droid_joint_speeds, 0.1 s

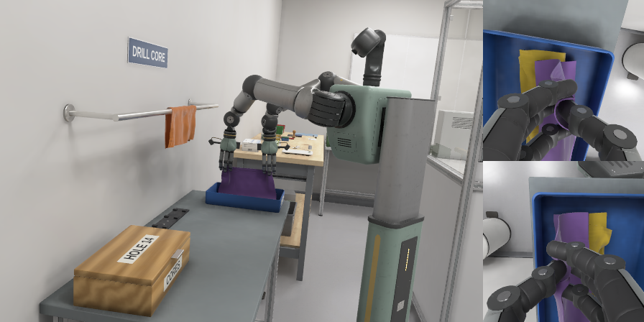R joints 111 -2 -125 83 -61 27 41, 537 5 152, -5 -6 -100, -68 73 -1, 0, tips 0 -6 145, 23 -6 143, 0 9 150, -23 -3 144. L joints 103 6 -130 54 -65 29 -87, 687 146 148, 3 4 -100, 67 -74 -1, 0, tips 0 4 144, 23 3 144, 0 -11 149, -23 7 143. Torso joints 784. Base. Camera -824 1421 534, 73 -66 -17, -66 -75 7

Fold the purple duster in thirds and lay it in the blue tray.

[-0.06, 0.01, -0.08, -0.07, 0.03, -0.04, -0.08, 1.00, 0.000, 0.000, 0.000, 0.000, 0.000, 0.000, 0.000, 0.000, 0.000, 0.000, 0.000, 0.000, -0.09, -0.06, 0.01, -0.12, 0.11, -0.04, 0.02, 1.00, 0.000, 0.000, 0.000, 0.000, 0.000, 0.000, 0.000, 0.000, 0.000, 0.000, 0.000, 0.000, 0.000, 0.000, 0.000, 0.00]
